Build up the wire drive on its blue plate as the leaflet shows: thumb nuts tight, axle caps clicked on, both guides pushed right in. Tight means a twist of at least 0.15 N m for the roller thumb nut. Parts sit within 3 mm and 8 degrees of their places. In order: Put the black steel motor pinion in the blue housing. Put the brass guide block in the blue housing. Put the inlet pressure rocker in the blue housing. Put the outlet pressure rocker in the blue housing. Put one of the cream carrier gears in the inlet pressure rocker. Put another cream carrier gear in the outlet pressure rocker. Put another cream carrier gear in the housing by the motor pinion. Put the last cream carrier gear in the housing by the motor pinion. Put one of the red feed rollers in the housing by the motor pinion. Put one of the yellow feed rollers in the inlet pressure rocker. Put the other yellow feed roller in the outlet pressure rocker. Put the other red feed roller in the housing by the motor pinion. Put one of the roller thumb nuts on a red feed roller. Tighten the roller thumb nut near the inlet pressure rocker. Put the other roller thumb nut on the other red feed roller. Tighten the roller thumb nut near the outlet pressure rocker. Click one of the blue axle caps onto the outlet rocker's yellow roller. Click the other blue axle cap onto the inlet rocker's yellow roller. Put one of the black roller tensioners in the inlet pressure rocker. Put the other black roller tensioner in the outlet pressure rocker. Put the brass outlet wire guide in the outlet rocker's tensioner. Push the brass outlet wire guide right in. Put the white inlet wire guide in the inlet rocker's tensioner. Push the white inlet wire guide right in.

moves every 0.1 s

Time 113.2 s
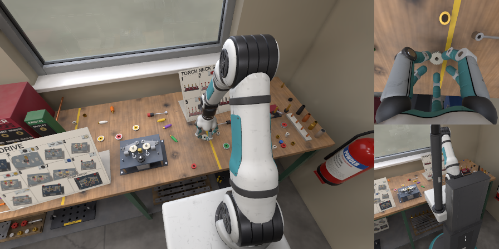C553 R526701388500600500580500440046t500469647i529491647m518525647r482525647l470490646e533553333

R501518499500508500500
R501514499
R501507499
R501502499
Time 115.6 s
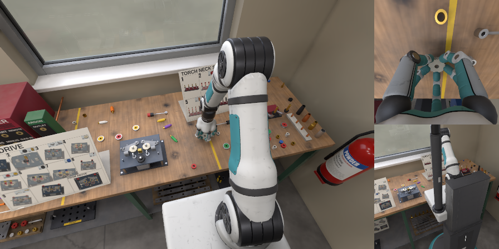C553 R526702388500600500575500434031t500478647i522493646m515519647r486520647l478493646e532553333

R486462493500494500500
R472468487500491500500
R461478482500489500500
R456484479499487500500
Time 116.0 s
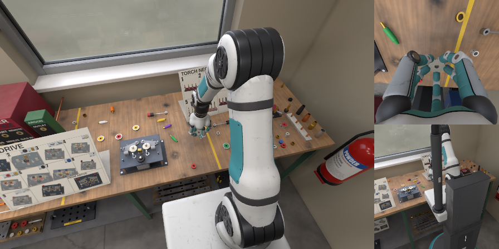C553 R517689384500600501582500442031t500478647i522493646m514520647r485520647l478493646e528544322

R455486480499487500500
R455488479500488500500
R455489479500487501500
R455488479499487501500
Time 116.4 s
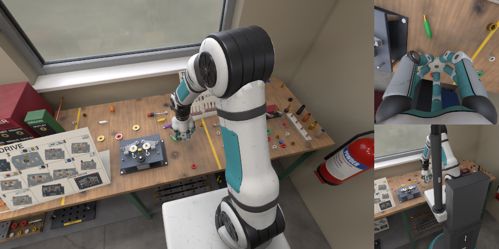C553 R494683374501600501593500462031t500478647i522493646m514520647r485520647l478493646e520541315

R456489479499488501500
R456489480500488501500r513484490
R455488480500487501500
R455488479499487501500
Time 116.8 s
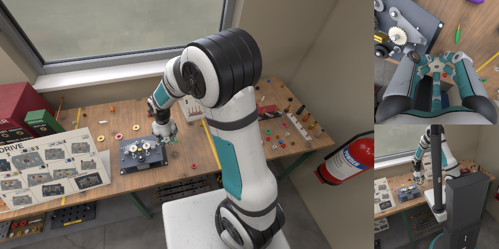C553 R476679366500600501598500478031t500478647i522493646m514520647r486520647l478493646e513540309

R455489479499487501500
R455489479500488500500
R455490479500488500500
R456494479500488501500
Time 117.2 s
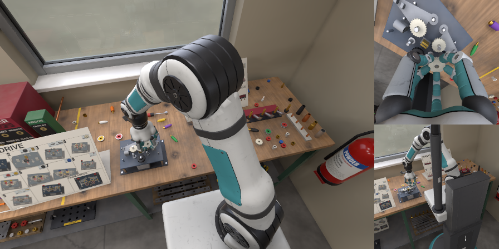C553 R453674356501600500600499500031t500478647i522493646m514520647r486520647l478493646e506541304

R460498481499488501500
R470504485499490501500
R481509491500493501500
R492506495
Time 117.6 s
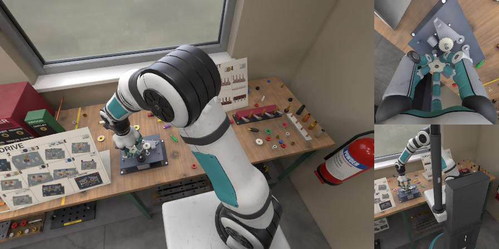C553 R439676350501600500599499515031t500478647i522493646m514520647r486520647l478493646e499544304

R499501498r514485490
hold
hold
hold
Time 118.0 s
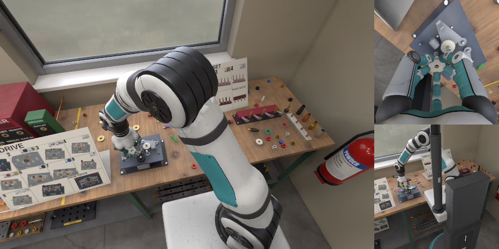C553 R438676350500600500599500516031t500478647i522493646m514520647r486520647l478493646e498545304

R501501499
R500503499
R500503499
R500503500
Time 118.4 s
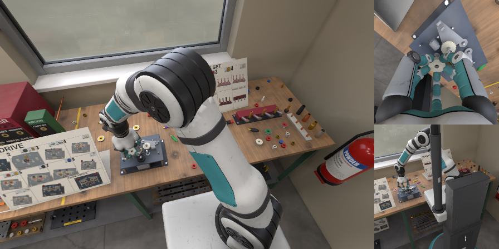C553 R438678350500600500599500516031t500478647i522493646m514520647r486520647l478493646e497545304

R501503500
R501503499
R501503499
R501504499
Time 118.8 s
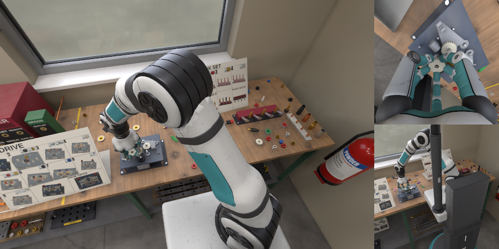C553 R438680350500600500599500516031t500478647i522493646m514520647r486520647l478493646e496546305

R501504499
R501503499
R501503500
R501503500t500510495i487505493m490489492r510488492l513503493
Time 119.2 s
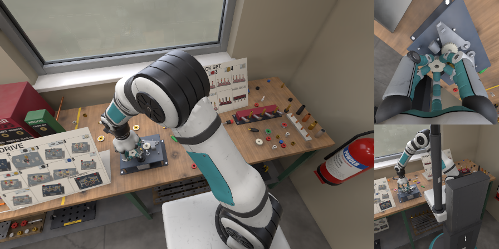C553 R438682350500600500599500516031t500478647i522493646m514520647r486520647l478493646e496547306

Rt500504499i495502498m496496498r504496498l505501498
R502500499t500499500i501500500m501500500r500501500l499500500
hold
Rm500500499r500501500
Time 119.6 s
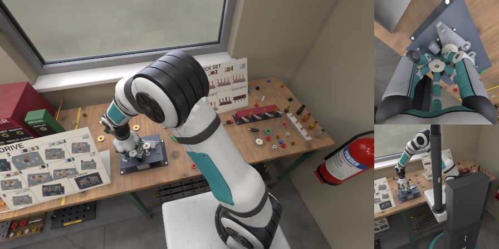C553 R438682350500600500599500516035t500476647i524493647m516521647r485522647l476493647e495547306

Rt500499500i500500499m500501500l499500500
Rt500497500i502499500m501502500r498502500l497499500
Rt500494499i505498499m502504499r497503499l495498499
Rt500496499i504498500m502503499l497498500
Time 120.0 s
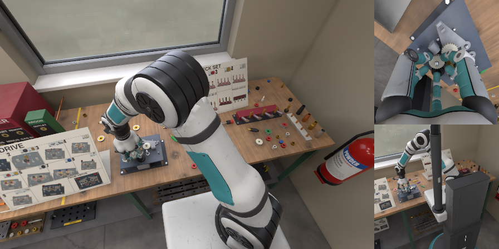C553 R438682350500600500599500516042t500472647i526492646m517523646r483524647l473492646e495547306

Rm500501500r499500500l499499500
hold
Rr501499500
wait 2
R502486499t500498500i502500500m501501500r499501500l498499500
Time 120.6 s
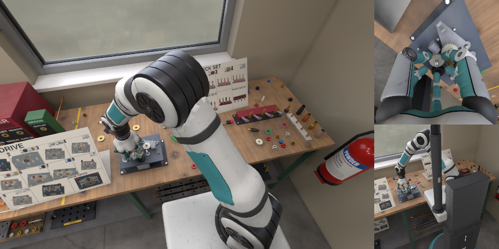C553 R438682350500600500599500516042t500471646i528491646m517524647r483524647l472491646e495547306

R507475500
R525478504
R543488507
R551496509
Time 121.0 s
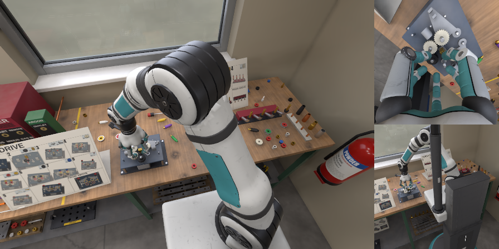C553 R448674352500600500599500516045t500469646i529491646m518525647r482525647l470490646e504541303

R552501509500499500500
R552503509
R553504509
R553504509500499499500
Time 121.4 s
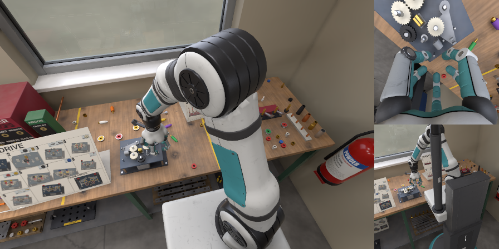C553 R470676356499600500599501516046t500469646i530491646m518525647r482525647l470490646e514537303

R552504509
R552505509
R553505509
R553505509
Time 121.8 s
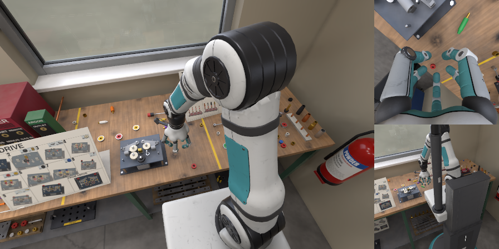C553 R490678359499600500598501517046t500469646i530491646m518525647r482525647l470490646e523535304

R552504510500499499500
R552504509
R552505509
R553505509501499500500
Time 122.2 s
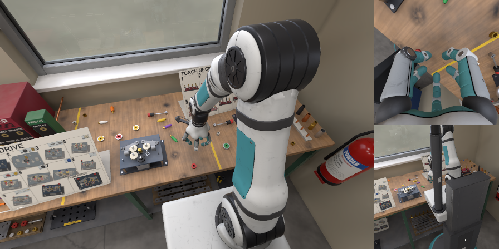C553 R516681364500600499598501518046t500469646i530491646m518525647r482525647l470490646e531535307

R553505510
R553505510
R552505510
R552505509
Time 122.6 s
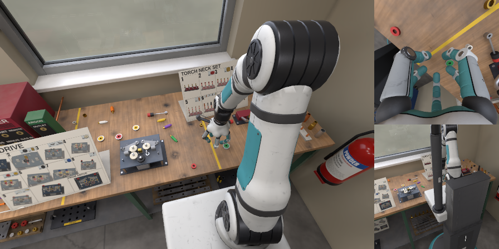C553 R539683368499600500598501519046t500469646i530491646m518525647r482525647l470490646e540537311

R552504509500499499500
R552504510
R553505510
R553505509
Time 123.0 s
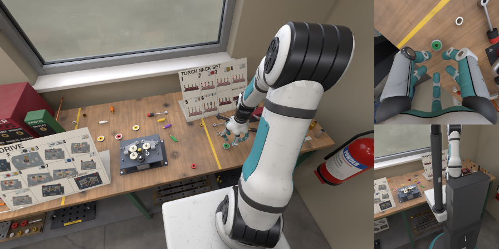C553 R562686372499600500598501520046t500469646i530491646m518525647r482525647l470490646e549540315

R552505509500499499500
R551506510
R551507510
R550508509
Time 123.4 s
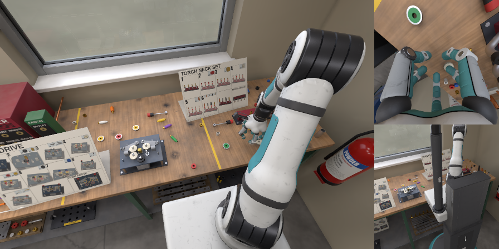C553 R585689377499600499598501521046t500469646i530491646m518525647r482525647l470490646e560545320

R546510508501499499500
R535513505
R522513503
R510508501
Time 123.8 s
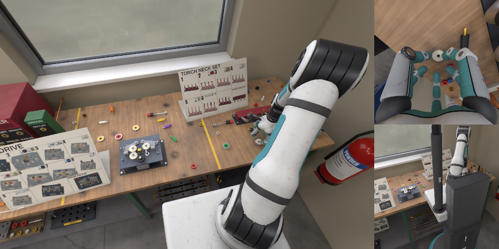C553 R600694380499600500598501522046t500469646i530491646m518525647r482525647l470490646e569552324

hold
hold
hold
hold
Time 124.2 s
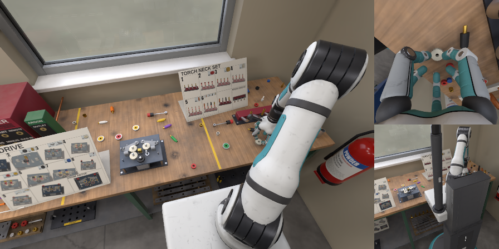C553 R601695380500600500598500522046t500469646i530491646m518525647r482525647l470490646e570552325

hold
R499499499
R498499499
hold
hold
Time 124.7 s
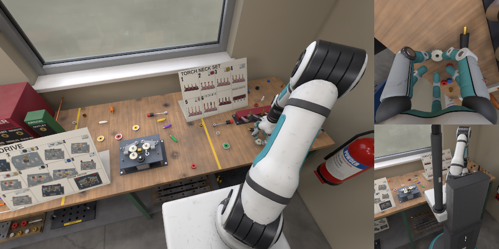C553 R601695380500600500598500522046t500469646i530491646m518525647r482525647l470490646e570552325

R500499499
hold
R500503499
R500510500
R501517500
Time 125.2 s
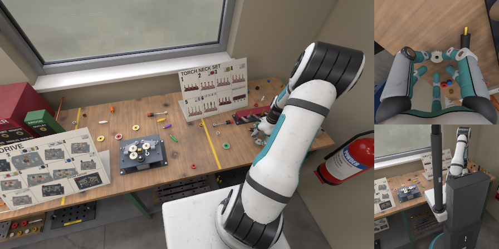C553 R601698380500600500598500522046t500469646i530491646m518525647r482525647l470490646e570554326

R501522499
R500521499
R499516499
R500510499
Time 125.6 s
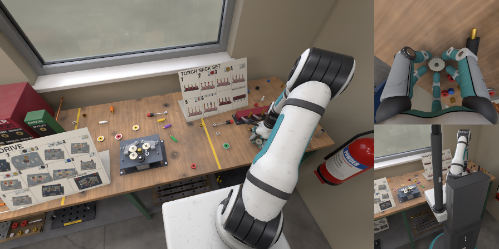C553 R601707380500600500598500522046t500469646i530491646m518525647r482525647l470490646e573559330

hold
hold
R499499499t500501500i499500500m499498500r501498500l501500500
Rt500504500i495501500m497496500r503496500l504501500
Rm497496500
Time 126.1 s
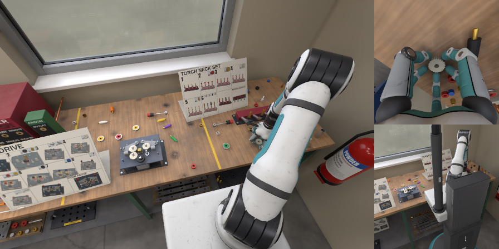C553 R601707380500600500598500522044t500469646i529491646m517524647r482524647l471490646e573560331

Rt500504500i495501500m497496500r503496500l504501500
Rt500504500i495502500m497495500r503496500l504501500
Rt500504500i495502500m497495500r504496500l504501500
Rt500499500i500500499m499499499r501499499l504502500
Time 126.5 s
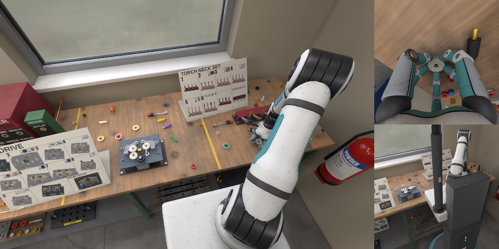C553 R601707380500600500598500522033t500474647i524492647m514519648r485520648l475492647e573560331

Rt500504498i493502496m496494496r505494496l506502497
Rt500509496i486505493m491488493r509488493l512504494
Rt500513494i481507490m488484490r511484490l517506490
R500499499
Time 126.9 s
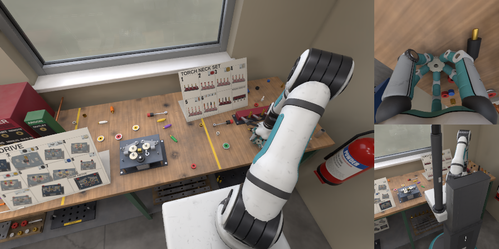C553 R601707380500600500598500522031t500475646i523492646m513518646r487518646l477492646e573560331

Ri483506491m489486491l516506491
hold
hold
R500486499
R498472499
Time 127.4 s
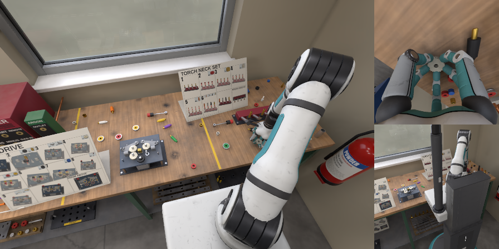C553 R601705380500600500598500522030t500475646i523493646m513518646r487518646l477492646e572559330

R490463497500499500500
R479462495499498500500
R465470493500497500500
R453482491500496500500
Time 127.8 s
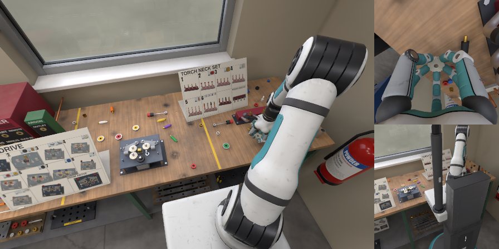C553 R592691379500600500597500524030t500475646i523493646m513518646r487518646l477492646e564548322

R448488490500495500500
R448490489500496500500i482504491m490485491
R448491489500496501500
R448492489499495501500
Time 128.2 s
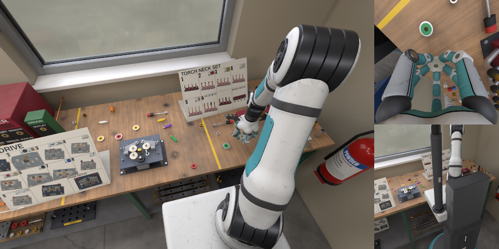C553 R569686375501600500595499531030t500475646i523492646m513518646r487518646l477492646e552541317

R448492490499495501500
R448492490500496501500
R448492489500496501500
R448492489500496501500
